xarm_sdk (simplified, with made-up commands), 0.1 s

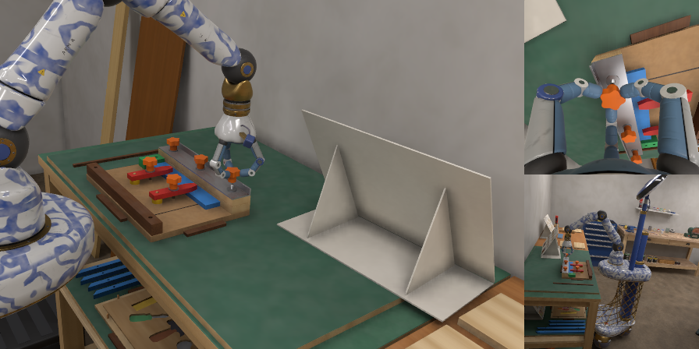R 542 -37 103, 0 0 -100, -68 73 0, 29, tips 0 -23 131, 20 10 131, -19 11 132. Base. Camera -126 -945 593, 59 71 -39, 79 -61 8
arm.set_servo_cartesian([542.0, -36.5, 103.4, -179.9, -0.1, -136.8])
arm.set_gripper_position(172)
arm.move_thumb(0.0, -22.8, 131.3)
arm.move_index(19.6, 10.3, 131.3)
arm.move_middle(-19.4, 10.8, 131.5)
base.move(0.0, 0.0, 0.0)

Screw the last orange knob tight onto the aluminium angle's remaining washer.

arm.set_servo_cartesian([540.4, -39.7, 100.4, -179.9, -0.4, -137.1])
arm.set_gripper_position(82)
arm.move_thumb(0.0, -20.0, 129.5)
arm.move_index(14.4, 7.6, 128.4)
arm.move_middle(-13.6, 7.9, 128.3)
base.move(0.0, -0.1, 0.0)
